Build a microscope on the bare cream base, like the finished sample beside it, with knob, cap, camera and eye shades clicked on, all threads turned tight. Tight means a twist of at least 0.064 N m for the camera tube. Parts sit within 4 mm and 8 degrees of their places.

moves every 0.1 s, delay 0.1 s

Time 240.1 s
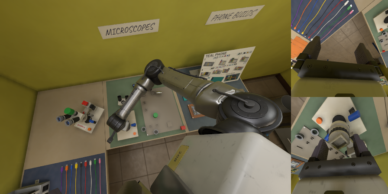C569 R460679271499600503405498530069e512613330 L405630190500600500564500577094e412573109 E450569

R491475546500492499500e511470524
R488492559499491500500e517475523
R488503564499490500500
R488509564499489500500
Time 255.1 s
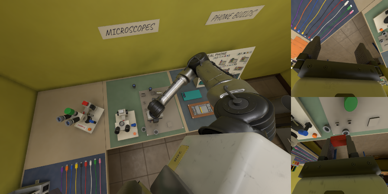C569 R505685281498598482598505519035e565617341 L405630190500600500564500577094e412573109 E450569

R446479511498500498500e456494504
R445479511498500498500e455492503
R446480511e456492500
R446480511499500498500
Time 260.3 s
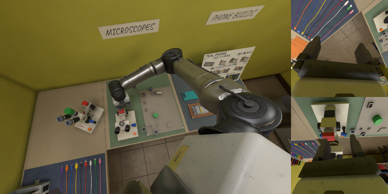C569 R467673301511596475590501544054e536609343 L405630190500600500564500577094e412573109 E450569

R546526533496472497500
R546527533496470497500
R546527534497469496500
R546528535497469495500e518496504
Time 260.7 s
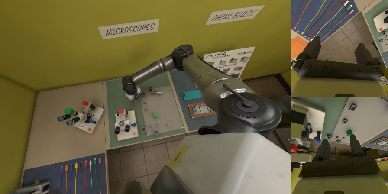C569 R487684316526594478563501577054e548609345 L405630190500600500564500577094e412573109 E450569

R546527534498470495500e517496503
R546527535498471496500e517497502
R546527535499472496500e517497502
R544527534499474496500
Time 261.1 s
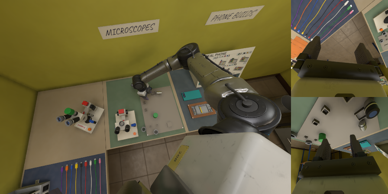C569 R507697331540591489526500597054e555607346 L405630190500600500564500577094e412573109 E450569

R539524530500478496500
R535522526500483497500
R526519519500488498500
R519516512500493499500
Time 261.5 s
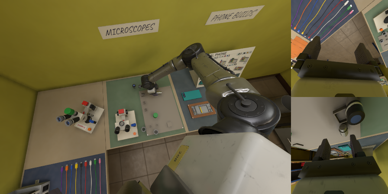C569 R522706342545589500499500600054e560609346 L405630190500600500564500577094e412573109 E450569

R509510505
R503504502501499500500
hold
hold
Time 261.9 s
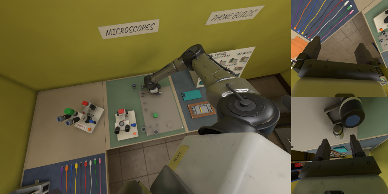C569 R524709343545589502496500600054e561609345 L405630190500600500564500577094e412573109 E450569

hold
hold
R502504499
R505509499
R508514499
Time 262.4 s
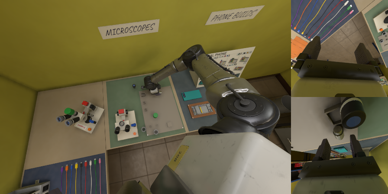C569 R525710343545589502497500600054e561610345 L405630190500600500564500577094e412573109 E450569

R509517500
R508516501500500501500
R506512500
R503506500
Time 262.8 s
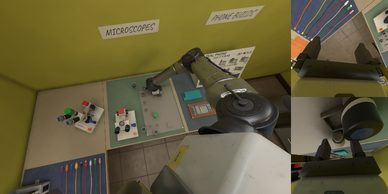C569 R529717343545589502497500600054e561613343 L405630190500600500564500577094e412573109 E450569

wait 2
R500500500500500500460
R500500500500500500460
R500500500500500500460
hold
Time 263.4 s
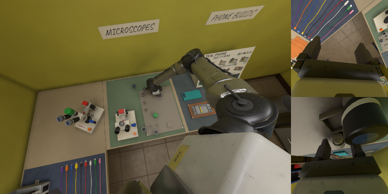C569 R529717343545589502497500600054e561614343 L405630190500600500564500577094e412573109 E450569

R500500500500500500460
R500500500500500500460
hold
hold
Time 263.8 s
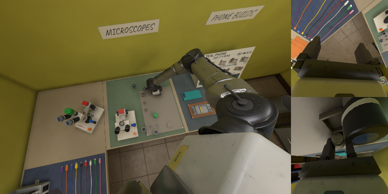C569 R529717343545589502497500600029e561614343 L405630190500600500564500577094e412573109 E450569

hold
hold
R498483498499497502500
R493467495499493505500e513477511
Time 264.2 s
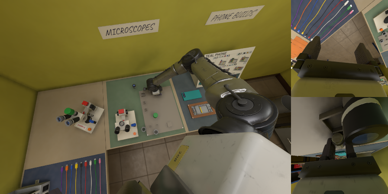C569 R529717343544590502496500600028e563612344 L405630190500600500564500577094e412573109 E450569

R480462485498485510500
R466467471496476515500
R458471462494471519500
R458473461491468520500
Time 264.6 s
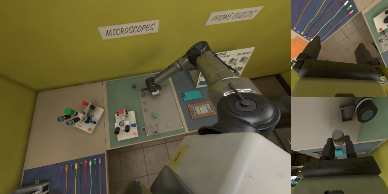C569 R518702334527596507469501595027e567604347 L405630190500600500564500577094e412573109 E450569

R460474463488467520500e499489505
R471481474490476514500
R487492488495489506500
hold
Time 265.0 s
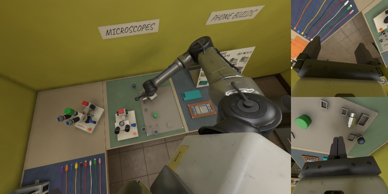C569 R504692321502600500435501576000e566601349 L405630190500600500564500577094e412573109 E450569

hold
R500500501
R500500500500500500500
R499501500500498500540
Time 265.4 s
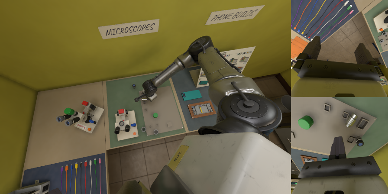C569 R504692321501600499434502575000e566601349 L405630190500600500564500577094e412573109 E450569

R494510504500484500540
R486520510500468501540
R482525512500457501540
R483526511500454501540
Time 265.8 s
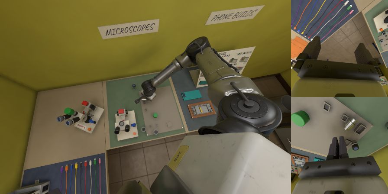C569 R500698324501600499414501552014e559603348 L405630190500600500564500577094e412573109 E450569

R487526509500459501540e473505497
R490524507501468501540
R493515505501482501534
R498507502
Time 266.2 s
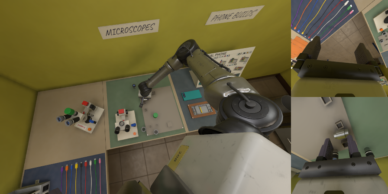C569 R495709327500600500400500500050e550606347 L405630190500600500564500577094e412573109 E450569

R501501500500499500500
hold
R500500500
R499505500500501499500
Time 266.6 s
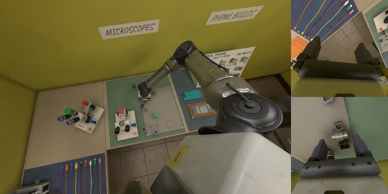C569 R495709327500600500400500498070e550606347 L405630190500600500564500577094e412573109 E450569

R499511500
R499516500
R500519500
R501518499
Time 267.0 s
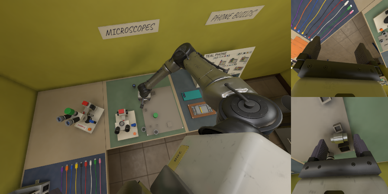C569 R495715327501600500400501498070e547610345 L405630190500600500564500577094e412573109 E450569

R500513500
R500507500
hold
hold
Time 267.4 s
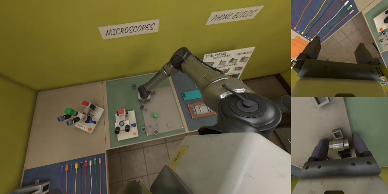C569 R495719327501600500400501498070e546612343 L405630190500600500564500577094e412573109 E450569

R500500500500500500460
R500500500500500500460
R500500500500500500460
hold
R500500500500500500460
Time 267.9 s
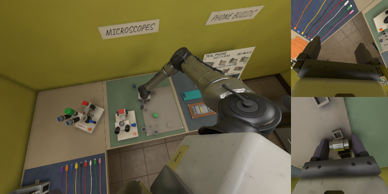C569 R495719327501600500400501498053e546612343 L405630190500600500564500577094e412573109 E450569

R500500500500500500460
R500500500500500500460
R500500500500500500490
R500500500500500500490
R500500500500500500490
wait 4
R500486500500505500500
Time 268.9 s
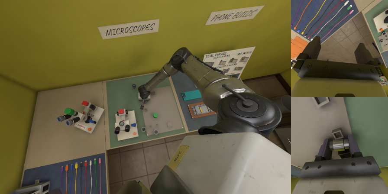C569 R495719327501600500400501498045e546612343 L405630190500600500564500577094e412573109 E450569

R503473499500511500500
R512478497500521500500
R522493493500531500500
R526502491500536500500e525504499
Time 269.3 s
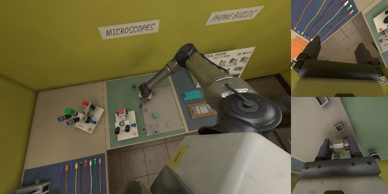C569 R499712326501600500404501528045e555609345 L405630190500600500564500577094e412573109 E450569

R525504492500537500500
R523505493500537500500
R524508492500536500500
R522511493500530501500
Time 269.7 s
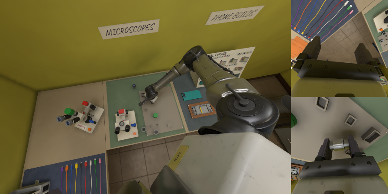C569 R510714323501600500432501573045e565612344 L405630190500600500564500577094e412573109 E450569

R518512495500522501500
R510507498500512500500
R503502499
R499500500
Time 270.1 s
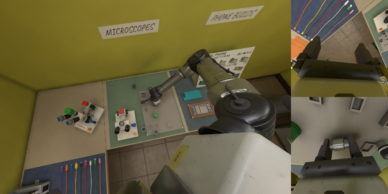C569 R515717321500600500449500586045e570614342 L405630190500600500564500577094e412573109 E450569

hold
hold
R500502500
R500505500
R500505500
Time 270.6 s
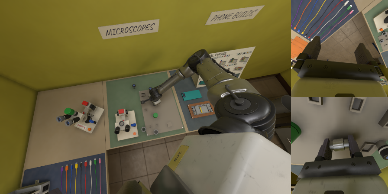C569 R515718321500600500448500586045e569615342 L405630190500600500564500577094e412573109 E450569

R500504500
hold
hold
R500500500500500500513
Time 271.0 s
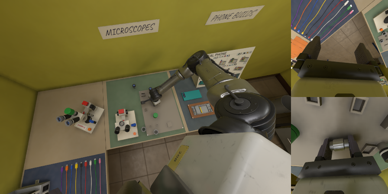C569 R515719321500600500448500586045e569615341 L405630190500600500564500577094e412573109 E450569

hold
hold
hold
hold
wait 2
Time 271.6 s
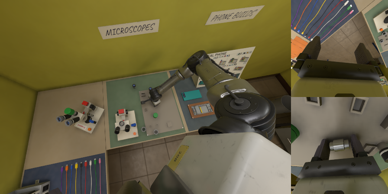C569 R515719321500600500448500586058e569615341 L405630190500600500564500577094e412573109 E450569

hold
R500486500502496498500
R501472500504489496500
R502473501508476491500e490485510
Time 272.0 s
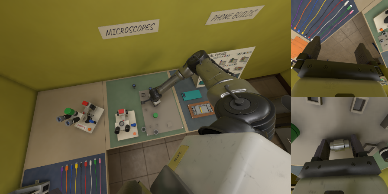C569 R515717321501600501446500584058e569614342 L405630190500600500564500577094e412573110 E450569

R505484499512465487500e478492507
R504492496516459487500
R505496495519457489500
R505498495521457492500
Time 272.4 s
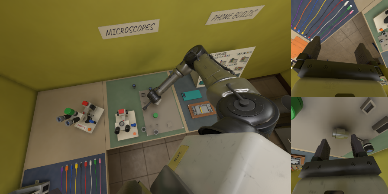C569 R517709320512596525411499545058e561611344 L405630190500600500564500577094e412573109 E450569

R504498495521458495500
R502498494521458499500e497512493
R501499493521458502500e515517490
R501502493519462505500e525519488
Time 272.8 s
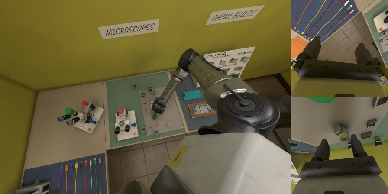C569 R518708318490583555401500483058e560617341 L405630190500600500564500577094e412573109 E450569

R500505495515469506500e524514490
R499504498508481504500e514507494
R499501500503493502500e506502497
R499500501
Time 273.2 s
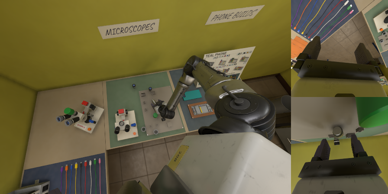C569 R518709316463571560415500448058e566620339 L405630190500600500564500577094e412573109 E450569

hold
hold
R500500500
R500502502499500500495
R500505506
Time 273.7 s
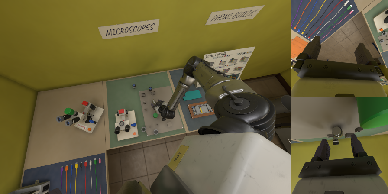C569 R518709316463571560415500448058e566620339 L405630190500600500564500577094e412573109 E450569

R497509511499501499500
R494514514
R492515513500500500500
R494513510
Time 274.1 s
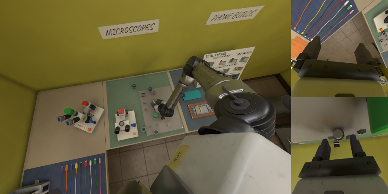C569 R516714321464572560414500448053e565621338 L405630190500600500564500577094e412573109 E450569

R496508507
R498504503
hold
hold
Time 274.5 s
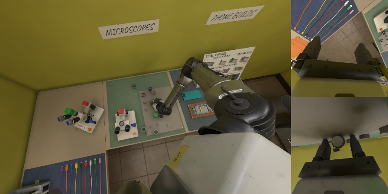C569 R514717323464571560415500448053e564622338 L405630190500600500564500577094e412573109 E450569

hold
R500500500500500500460
R500500500500500500460
R500500500500500500460
R500500500500500500460
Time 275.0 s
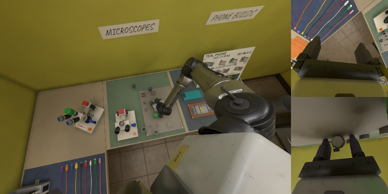C569 R514717323464571560415500448043e564622338 L405630190500600500564500577094e412573109 E450569

R500500500500500500462
hold
hold
hold
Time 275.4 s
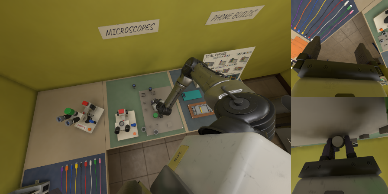C569 R514717323464571560415500448028e564622338 L405630190500600500564500577094e412573109 E450569

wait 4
R499483499498500499500
R495467495495499497500
R483461486490499493500e495475516
R470464475484498489500e480477515
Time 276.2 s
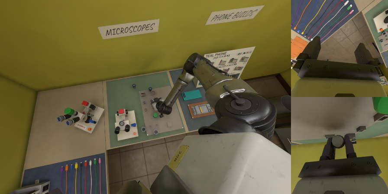C569 R512706321467578554415500447028e564615342 L405631190500600500564500577094e412573109 E450569

R462466467480497487500e470478513
R463467465477497485500
R464467465475497483500
R463467464474497482500
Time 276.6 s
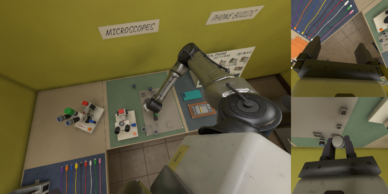C569 R497692306484596525417501444028e551605347 L405630190500600500564500577094e412573109 E450569

R462466464474497481500
R463465464474497480500
R463464464474497480500
R463463463474497481500
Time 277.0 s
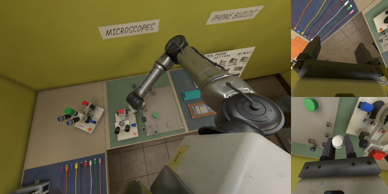C569 R481677291512598488421502439028e531597346 L405630190500600500564500577094e412573109 E450569

R463463464476497481500
R463463465478497482500
R464469466481498484500
R467478470484498487500
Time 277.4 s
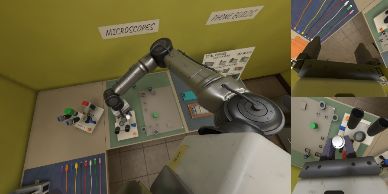C569 R466662277537583459424502435028e513598338 L405630190500600500564500577094e412573109 E450569

R477496479489499491500
R488511488494499495500
R497513495497500497500
hold
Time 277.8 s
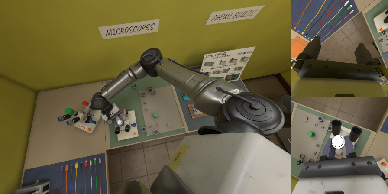C569 R459663270546574451425502433028e506603331 L405630190500600500564500577094e412573110 E450569

hold
hold
R501502501501500501500
R501505501
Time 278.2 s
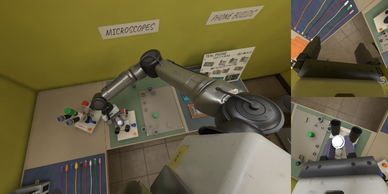C569 R459664271546574451425502434028e506603331 L405630190500600500564500577094e412573109 E450569

R500505501
R500505500e498500499
R500504500e498498500
R500504501
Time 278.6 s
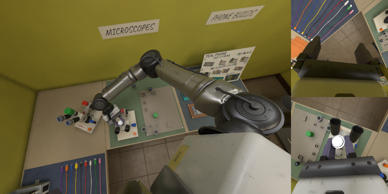C569 R459666271545574451425502434028e506603331 L405630190500600500564500577094e412573109 E450569

R500503501501500500500
hold
hold
hold
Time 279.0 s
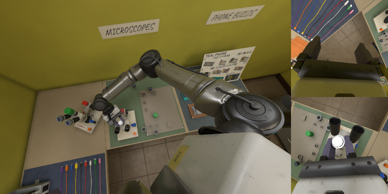C569 R459667271545575452425502434028e505603331 L405630190500600500564500577094e412573109 E450569

hold
R500502501
R500505501
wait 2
R500501501
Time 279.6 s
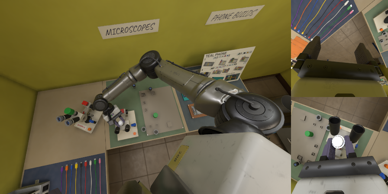C569 R459668271546574451425502434028e505604330 L405630190500600500564500577094e412573109 E450569

hold
R500501501501500501512
hold
hold
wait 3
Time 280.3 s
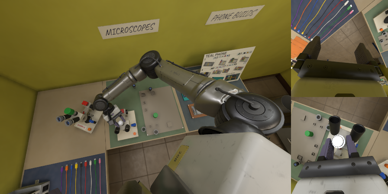C569 R459668271545575451425502434040e506604330 L405630190500600500564500577094e412573109 E450569

hold
hold
R500500499511500509500
R500500499521499519500
R500498499525499523500
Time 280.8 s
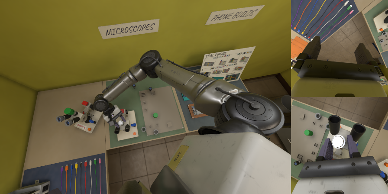C569 R459668271538583460425503434040e506600332 L405630190500600500564500577094e412573109 E450569

R500498500526499523500
R499497499526499523500
R499496499524499522500
R499497500515500514500
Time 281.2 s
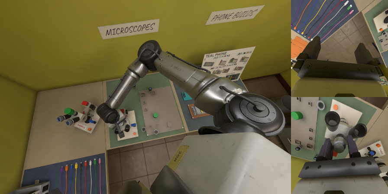C569 R459667270507600496425502433040e502592333 L405630190500600500564500577094e412573109 E450569

hold
hold
R500500500
R500500499500500500496
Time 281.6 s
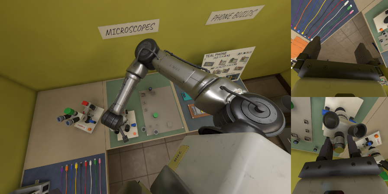C569 R459667271498600505425502434040e501591333 L405630190500600500564500577094e412573109 E450569

R501500500
R501501501500500499500
R501501501500500499496
hold
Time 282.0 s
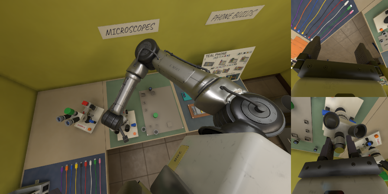C569 R460667271499600505425502434033e501591333 L405630190500600500564500577094e412573109 E450569

R500500500500500500496
hold
R500500500500500500496
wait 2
R500500500500514501500e501502500
